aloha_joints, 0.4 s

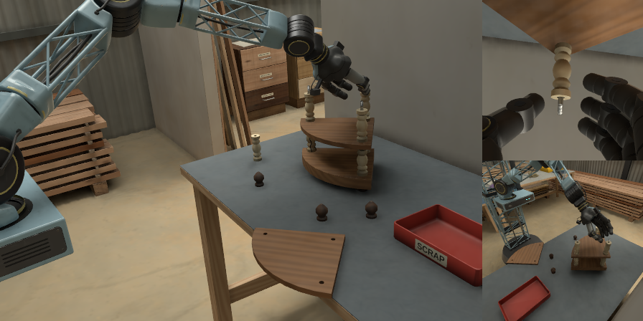R joints -28 60 -54 73 -92 -32 35, 1083 10 268, 74 1 -67, -1 100 0, 43, tips 0 -34 176, 30 32 178, 0 32 178, -30 32 178. Torso joints 474. Base. Camera 16 -1014 684, 49 78 -39, 82 -56 -10
[-0.497, 1.039, -0.941, 1.279, -1.609, -0.558, 0.618, 0.28, 0.000, -0.034, 0.176, 0.030, 0.032, 0.178, 0.000, 0.032, 0.178, -0.030, 0.032, 0.178, 0.474, 0.000, 0.000, 0.000]

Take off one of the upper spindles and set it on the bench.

[-0.498, 1.038, -0.940, 1.281, -1.607, -0.556, 0.615, 0.28, 0.000, -0.034, 0.176, 0.030, 0.032, 0.178, 0.000, 0.032, 0.178, -0.030, 0.032, 0.178, 0.474, 0.004, 0.000, 0.000]
